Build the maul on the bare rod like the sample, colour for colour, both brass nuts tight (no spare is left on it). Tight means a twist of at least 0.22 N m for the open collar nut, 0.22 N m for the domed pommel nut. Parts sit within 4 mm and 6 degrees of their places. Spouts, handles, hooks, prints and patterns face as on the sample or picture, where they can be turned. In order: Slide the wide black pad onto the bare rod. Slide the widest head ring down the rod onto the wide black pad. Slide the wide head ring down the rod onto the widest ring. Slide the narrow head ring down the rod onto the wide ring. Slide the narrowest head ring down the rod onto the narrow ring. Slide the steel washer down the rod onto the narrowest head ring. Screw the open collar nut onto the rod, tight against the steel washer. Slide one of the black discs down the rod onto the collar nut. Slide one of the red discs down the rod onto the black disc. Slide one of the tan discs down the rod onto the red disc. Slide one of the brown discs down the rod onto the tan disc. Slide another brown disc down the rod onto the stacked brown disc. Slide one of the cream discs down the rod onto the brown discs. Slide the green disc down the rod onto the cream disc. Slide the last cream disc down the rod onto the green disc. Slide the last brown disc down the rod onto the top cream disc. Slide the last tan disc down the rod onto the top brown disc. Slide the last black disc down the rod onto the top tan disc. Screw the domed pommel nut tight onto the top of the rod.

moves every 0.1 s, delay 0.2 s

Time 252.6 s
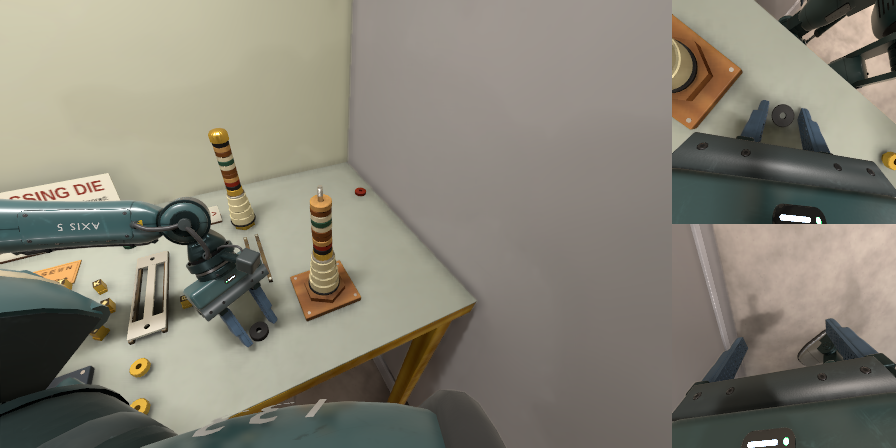C542 R581741181497598480417487445110e577613206 L470610306539586469435502424042e382543293 E521542

L500500500500500500481
hold
hold
hold
hold
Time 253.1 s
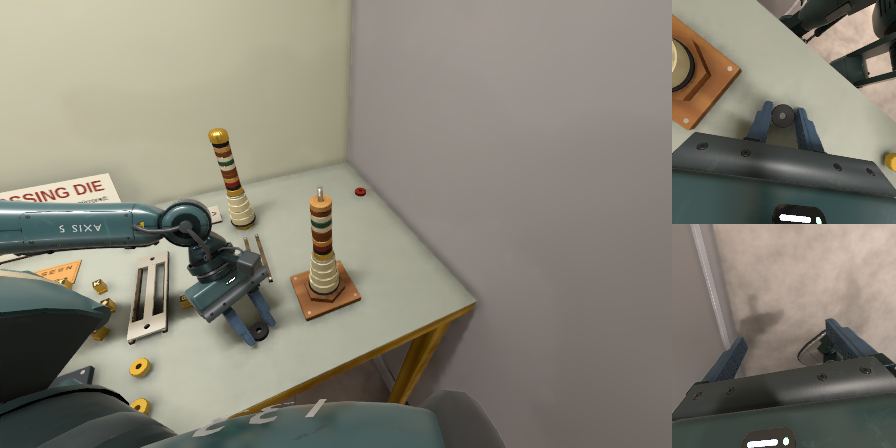C542 R581741181497598480417487445110e577613206 L470611306539586469435501424031e382543294 E521542

hold
L500492500
L500481500500499500490
L501468502
L502457505500498500500
L503451510500493500500
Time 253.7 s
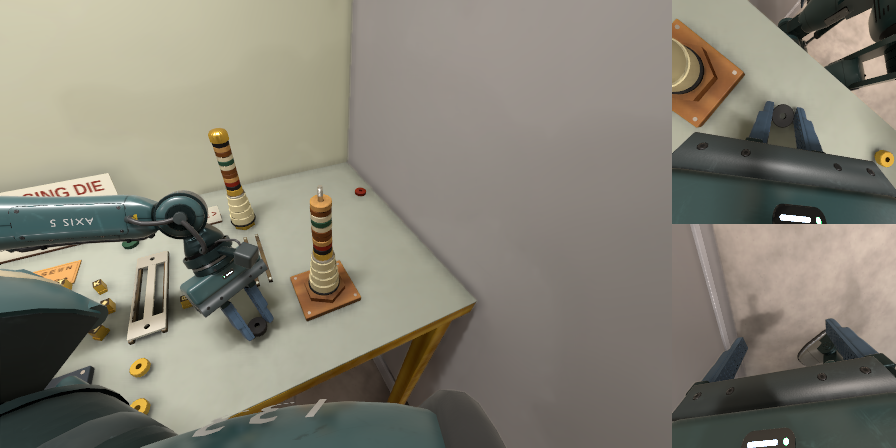C542 R581741181497598480417487445110e577613206 L470605306539587469436501423029e381542293 E521542

L505450514500489500500
L508450516499488500500
L511450518499487500500
L513450519500486500500e509492515
Re501500500 L516451519500486499500e512488519
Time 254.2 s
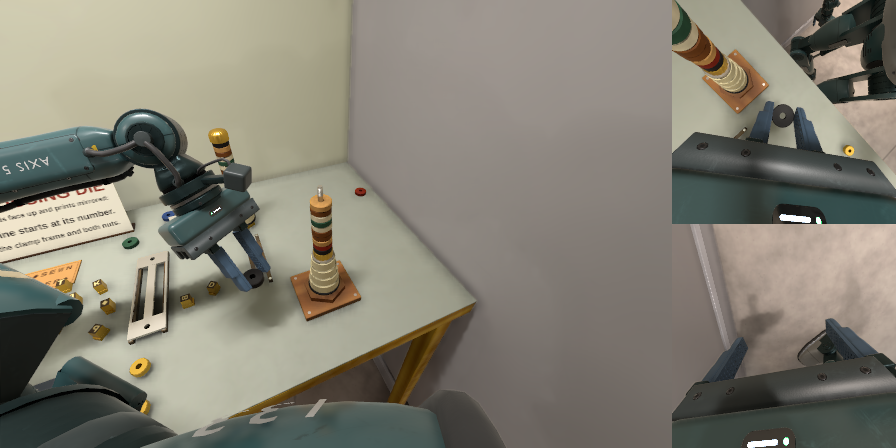C542 R581741181497598480417487445110e577613206 L473579313543587476450501414029e381539292 E521542

L521452519500485499500
L525455519500483500500
L529460518500482500500
L532465517500482500500
L531474514500485500500
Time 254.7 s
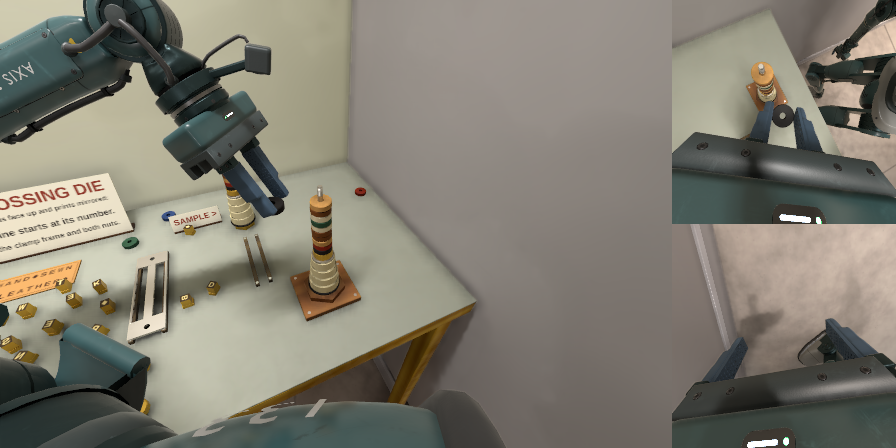C542 R581741181497598480417487445110e577613206 L484553323548587490477502403029e389533304 E521542

L527484510500488499500
L518495506500492499500
L510503503500496500500
L504510501500498500500
L502514501
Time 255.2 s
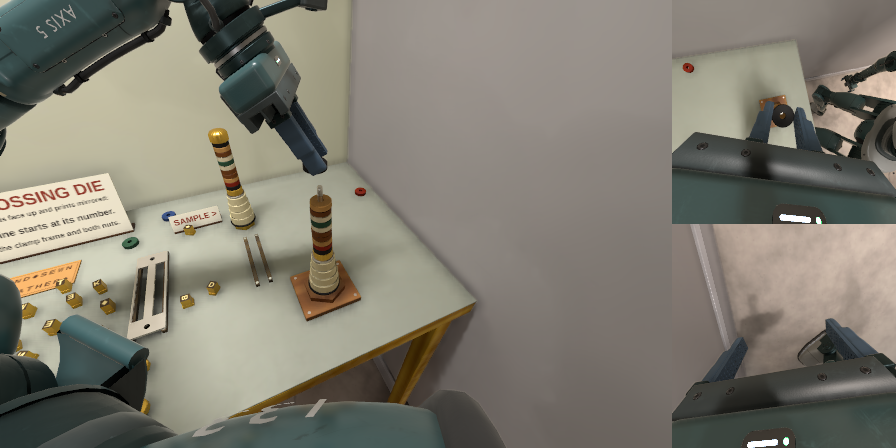C542 R581741181497598480417487445110e577613206 L497543329550587501499501400029e401526315 E521542

L500512500
L500508500
L500504500
hold
hold
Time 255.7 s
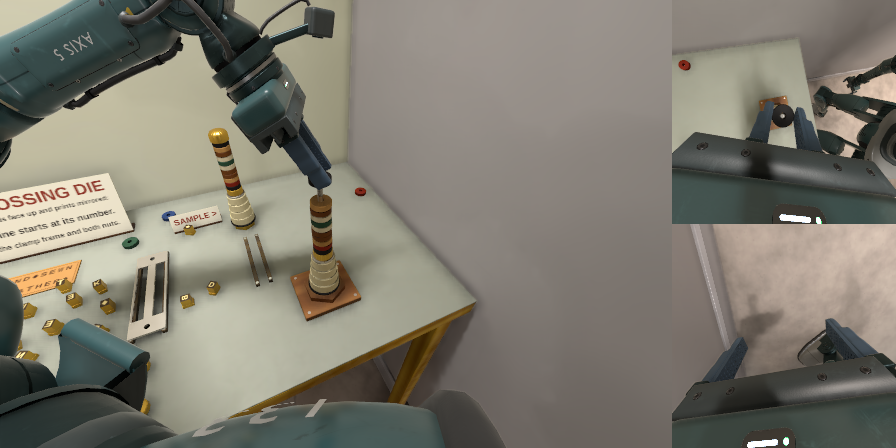C542 R581741181497598480417487445110e577613206 L498548329550587502501501400029e401528315 E521542

hold
L499502499
L499507499
L500511500
L500513500
L500512500
L500506500e498499498
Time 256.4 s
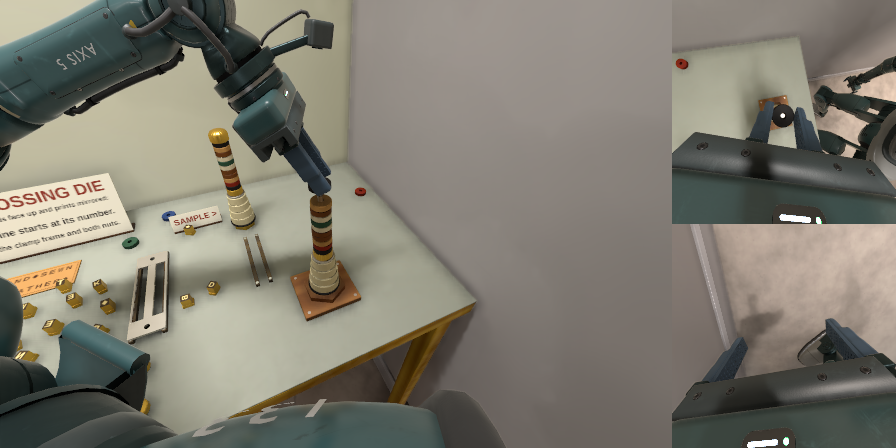C542 R581741181497598480417487445110e577613206 L498551329550586501500501400029e400529315 E521542

hold
hold
L500500500
L500501500
L500503500
L500505500
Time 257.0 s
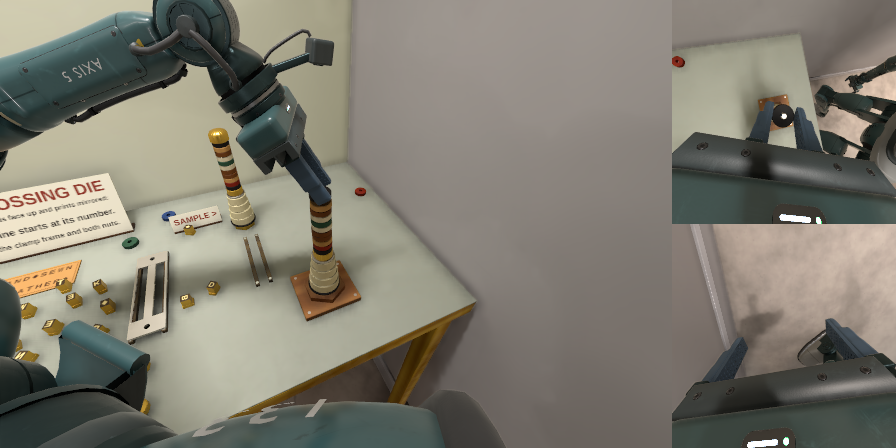C542 R581741181497598480417487445110e577613206 L498554329550586501500501400029e399529314 E521542

L500504500
hold
hold
L500501500500500500513
hold
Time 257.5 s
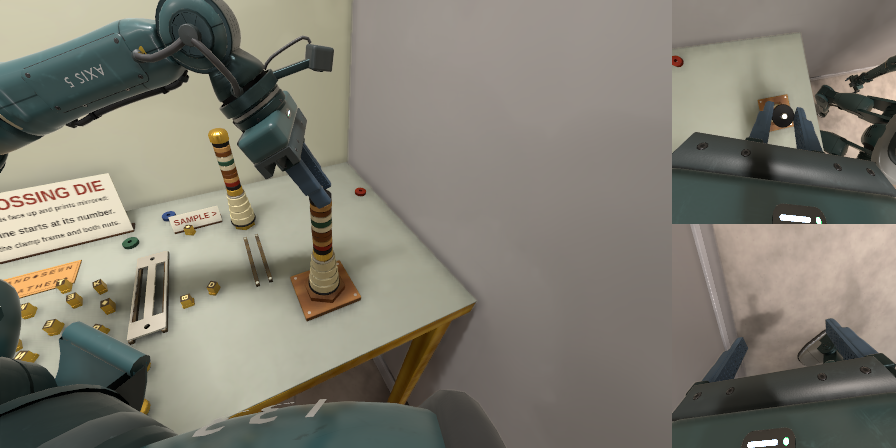C542 R581741181497598480417487445110e577613206 L498556329550586502500502400029e399530314 E521542

hold
hold
L500496500
L499488500
L497479500500500500505
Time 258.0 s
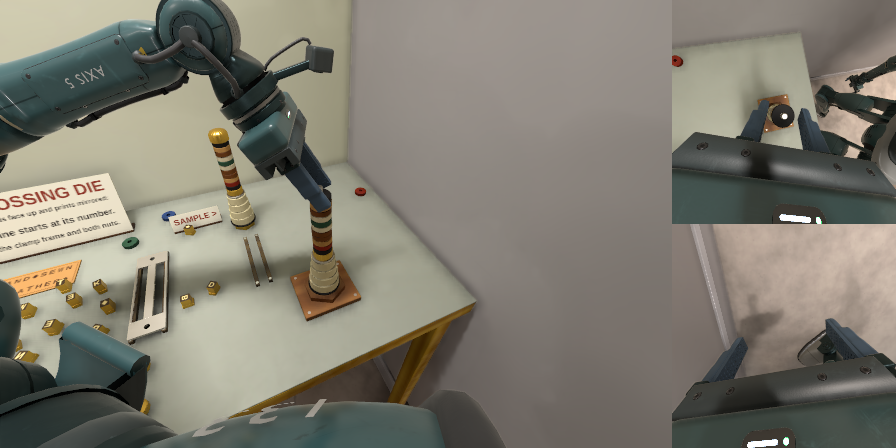C542 R581741181497598480417487445110e577613206 L498556329550586501500501400042e399530314 E521542

L494474500
L485479501500497500500
L472490501500494500500
L460498501500491500500
L452502501500489500500
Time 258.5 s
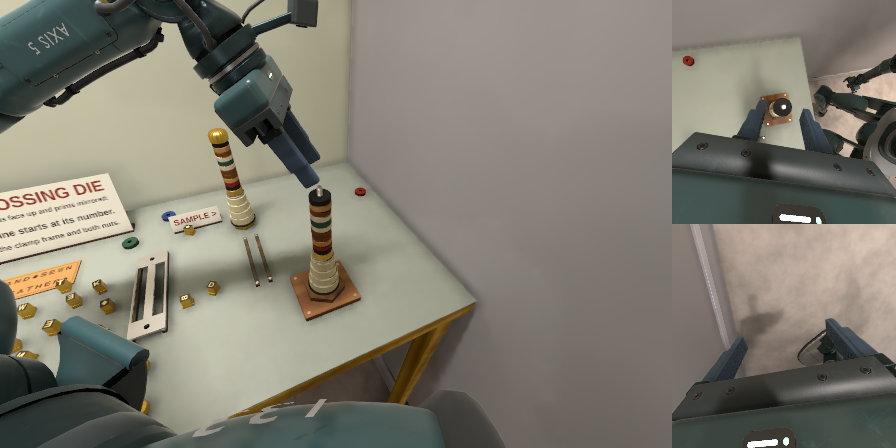C542 R581741181497598480417487445110e577613206 L493546329550587503504502400047e398528313 E521542

L448503502500488500500
L447503502500488501500
L447503501500488501500
L448503501500488500500
L447503502500488500500
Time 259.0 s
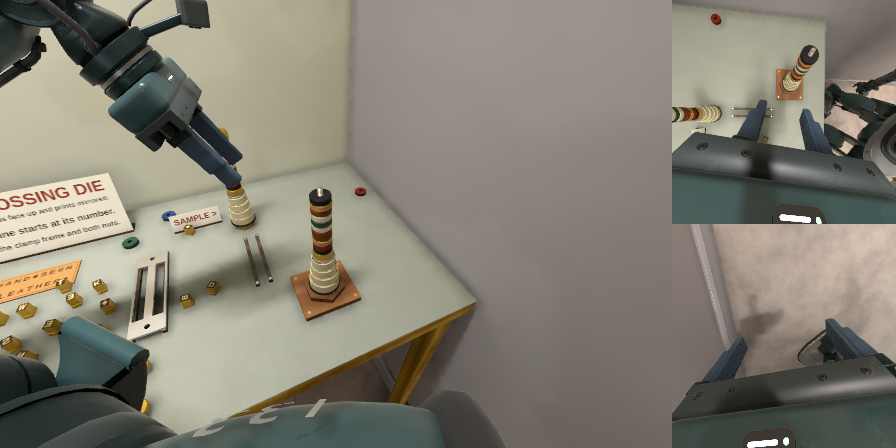C542 R581741181497598480417487445110e577613206 L466546330548586514525502403047e382534293 E521542

L447503502500488501500e489515461
L447503502499488501500e492516466
L447503502499488500500
L447503502500488500500
L447503501500488501500
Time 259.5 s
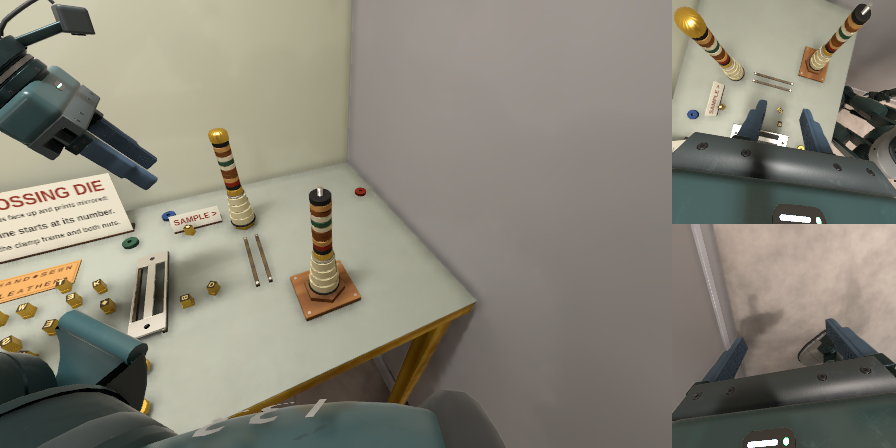C542 R581741181497598480417487445110e577613206 L437548331544586524546501411047e373542270 E521542

L447503501500488501500e499509476
L447503502500488501500e500509481
Re499500500 L447503501500488500500e501507484
L447503500500488500500e501503483
L447505499500487501500e500495480
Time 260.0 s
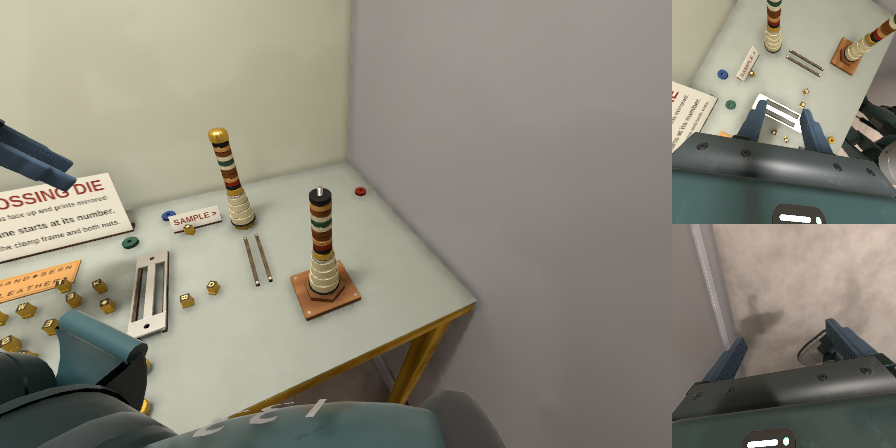C542 R581741181497598480417487445110e578613206 L407549332537586534565501424047e372547256 E521542

Re501500501 L447505497500487501500e501494480
L447506494500487501500e501498484
Re498500500 L448508492500487500500e502501486
L448510490500486500500e502502487
L449511487500486501500e502501488
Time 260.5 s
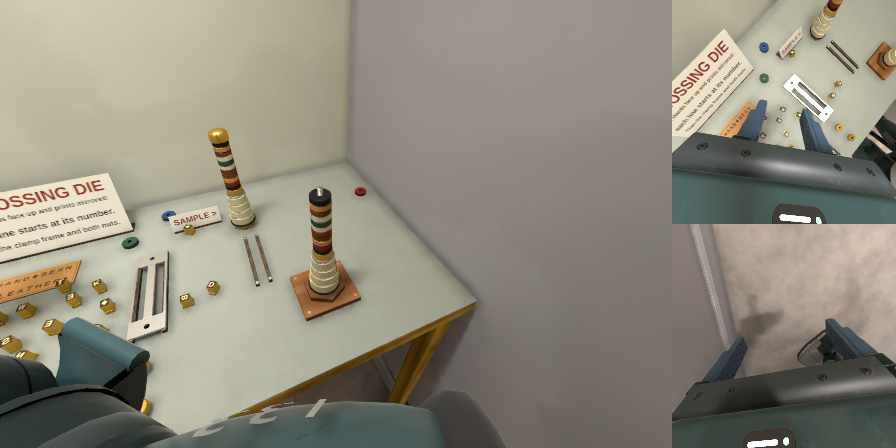C542 R581741181497598480417487445110e578613206 L378552330528586542581501442047e373547246 E521542

L450512485500486501500e503503487
L452513482500486501500
L453515480500486500500
L454516477500486500500
L456517475500487501500
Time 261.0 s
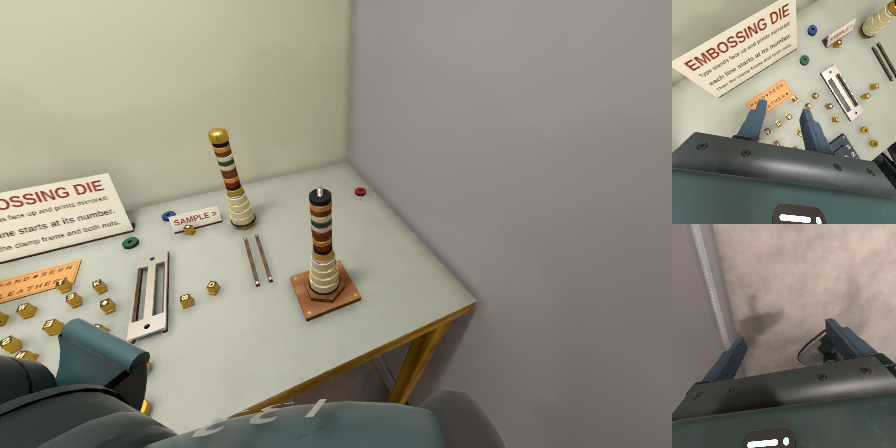C542 R581741181497598480417487445110e577613206 L350559322516587547594501465047e374548239 E521542

L458518473500487501500e504506489
L460519471500486500500e504507490
L462520469500486500500e504506490
L464522467500487500500e504509492
L466523466500487500500e504510493
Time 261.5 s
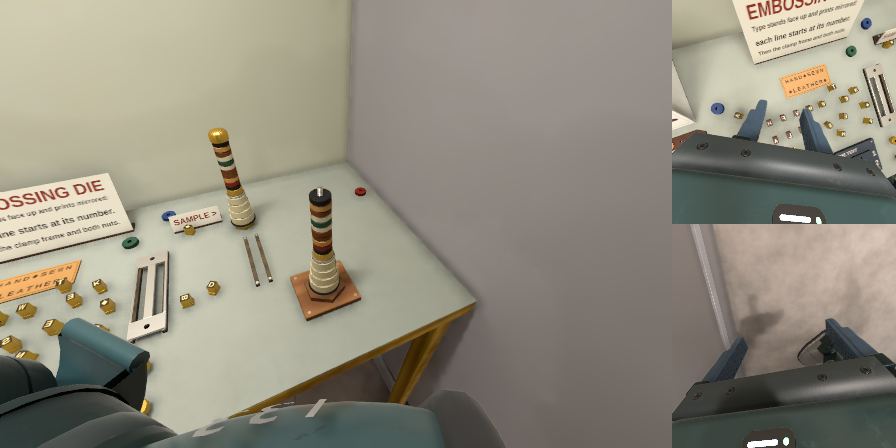C542 R581741181497598480417487445110e577613206 L327569308504586550600501490047e376550233 E521542

L468523464499487501500e504507492
Re500500500 L469522462499488501500e504505492
L471523462500488500500
L472524462500488500500
L472525463500488500500
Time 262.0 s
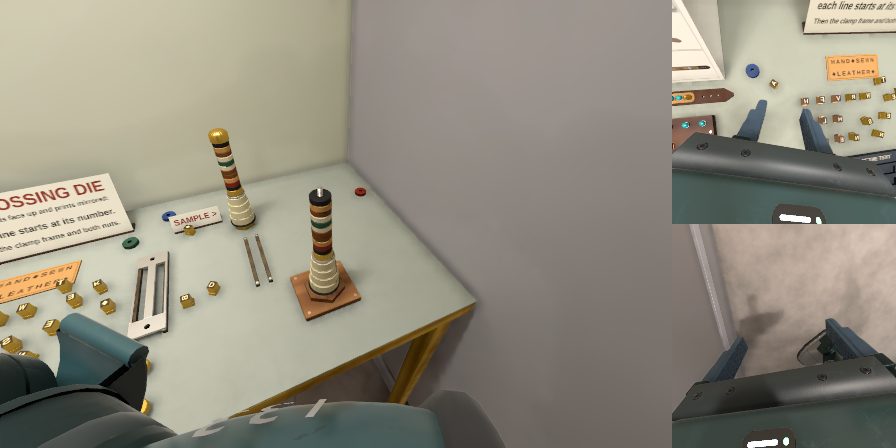C542 R581741181497598480417487445110e577613206 L308581288492587550599501514047e378554229 E521542

L473526464500488501500
L478528471500490501500
L487529481499494500500
L494525492
L498517498
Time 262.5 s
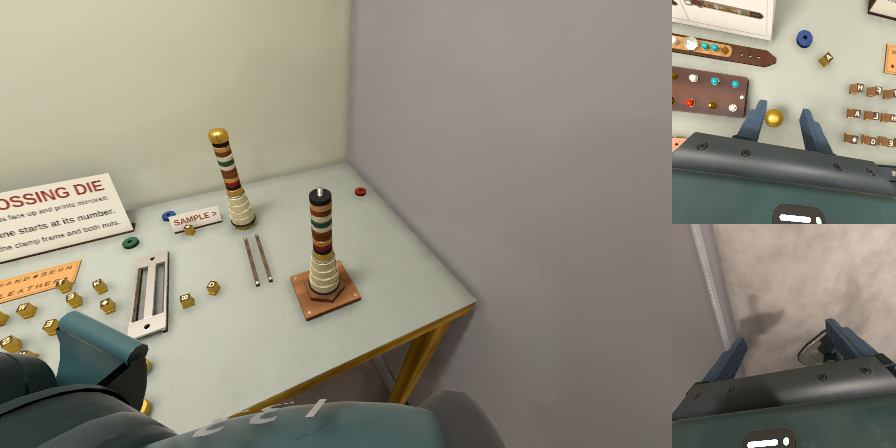C542 R581741181497598480417487445110e577613206 L295596270482586547594501533047e379555229 E521542

L500509499
L500503500
hold
hold
L500505499
L501511497
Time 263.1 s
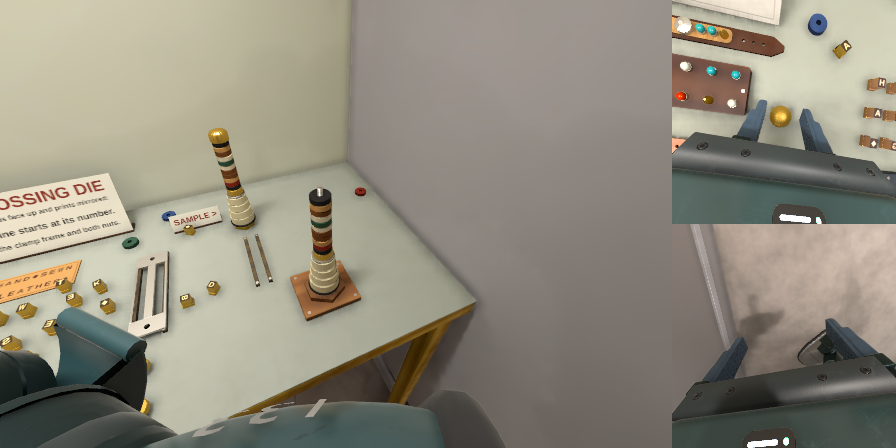C542 R581741181497598480417487445110e577613206 L294602269482587546594501534047e378557231 E521542

L501515497
L500515499
L500512500
L500508500
hold
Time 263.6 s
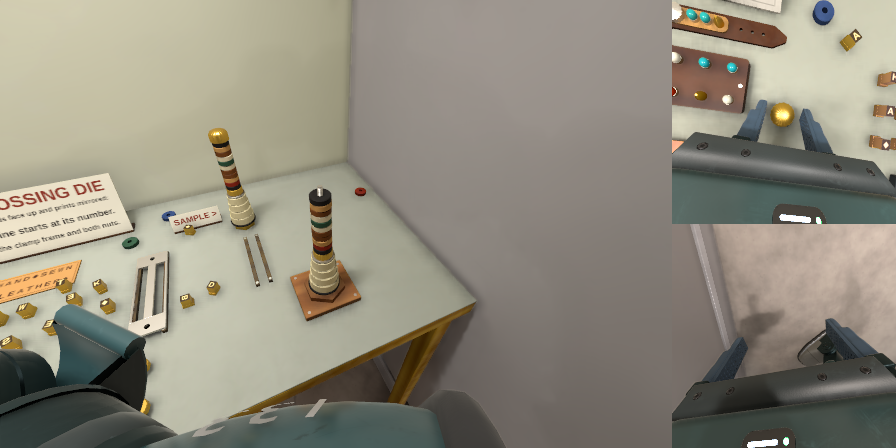C542 R581741181497598480417487445110e577613206 L294608268482587546594501534047e379559232 E521542

L500501500
L500500500500500500480
hold
hold
hold
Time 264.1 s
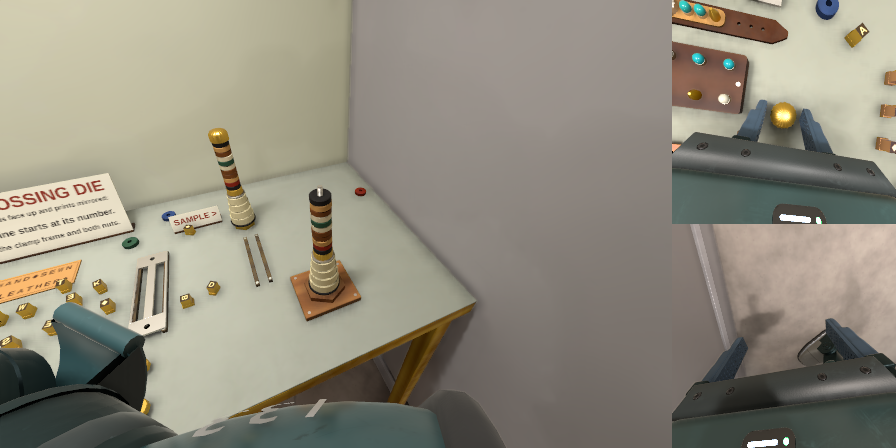C542 R581741181497598480417487445110e577613206 L294610268482587546594501534043e379560232 E521542

hold
hold
L500492500
L501482501
L503468505500501500500e501492493
L506458511501503500500
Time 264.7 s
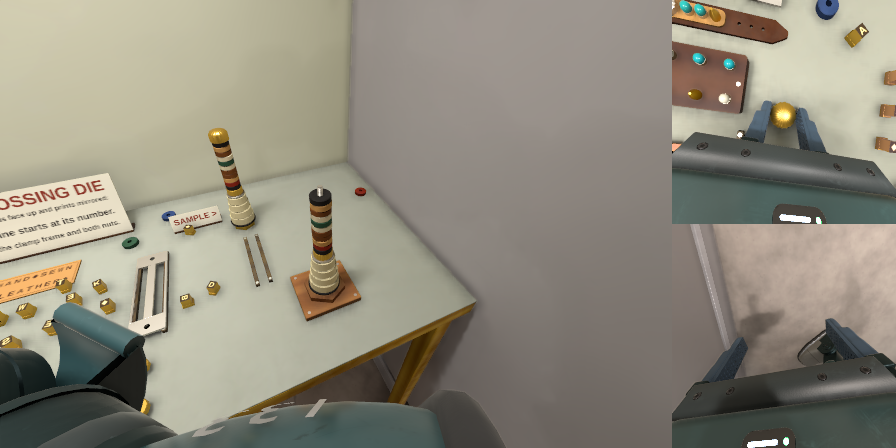C542 R581741181497598480417487445110e577613206 L294609268482587546594501534035e379560232 E521542

L512457521501507500500
L518461530500511500500
L520463535500513500500
L521463536500513500500
L524465535500513500500e496491508
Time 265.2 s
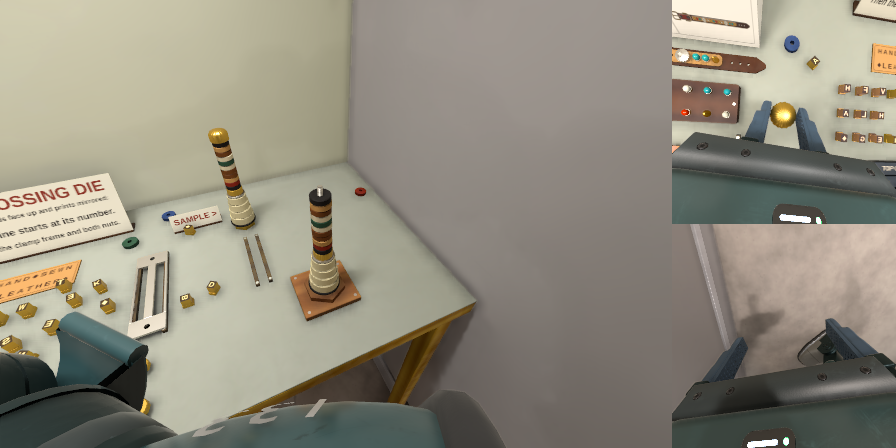C542 R581741181497598480417487445110e577613206 L299589276487587548597501525035e378554229 E521542

L527467535501513500500
L532471533501514500500
L537474531500514500500
L541478528500514500500
L545483526500514499500e500504502
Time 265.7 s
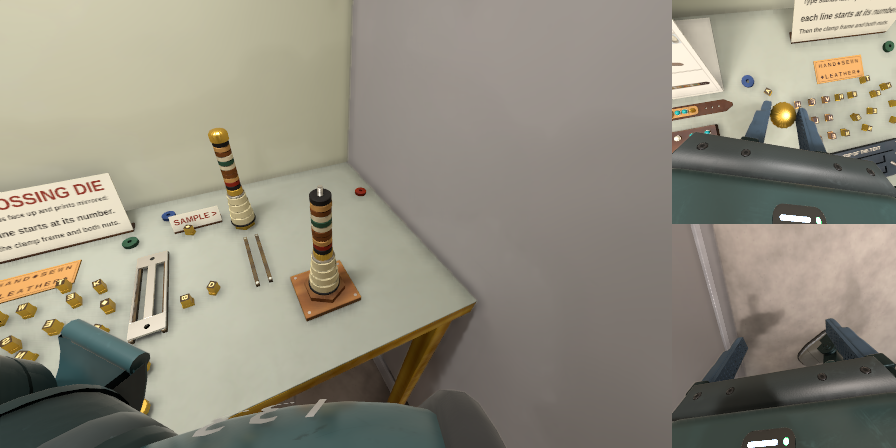C542 R581741181497598480417487445110e577613206 L314571295499587550600502500035e376549232 E521542

L548488522500514499500
L551492520501514500500
L552495517501513500500
L553497515500512499500e502509498
L553498515500512499500e501509502
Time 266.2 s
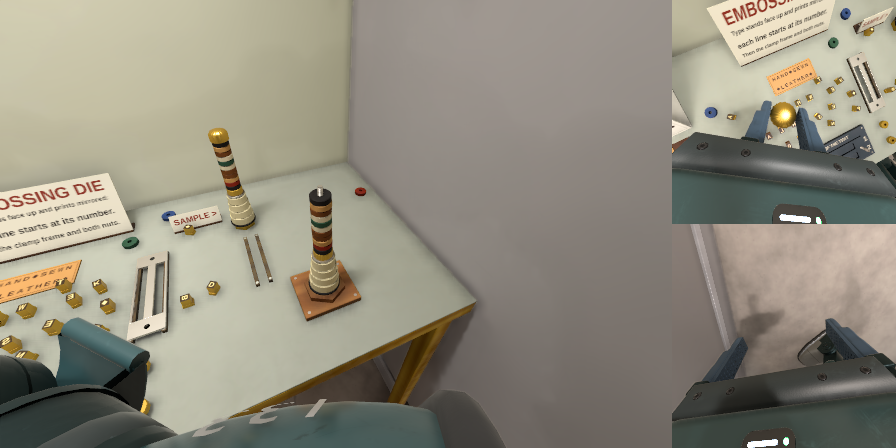C542 R581741181497598480417487445110e577613206 L339562309511587549597502474035e377550231 E521542

L553498515500513499500e500507504
L553498516500513499500
L553498516500513499500
L552498516501512499500
L552497515501512499500e496500515
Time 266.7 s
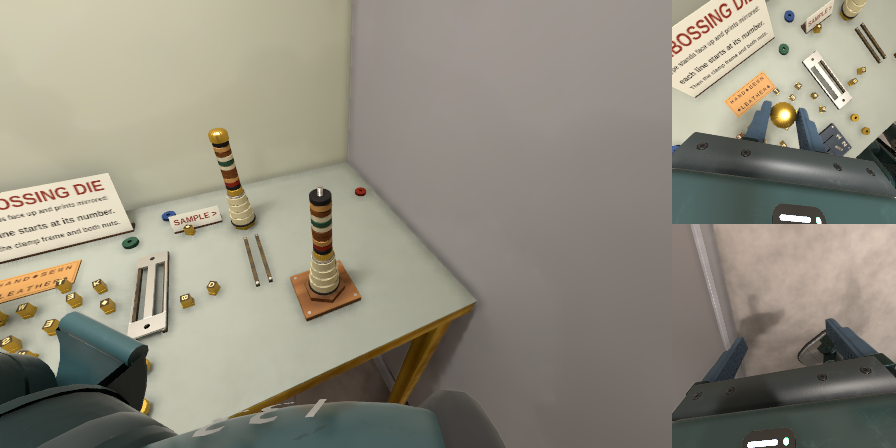C542 R581741181497598480417487445110e577613206 L368561317522587544588502452035e377554232 E521542

L553497515500513500500e495500519
L553497516500513500500e494497522
L552497516500512499500e494494524
L552497515500512499500e495492528
Re499500499 L553496513501513500500e495491530
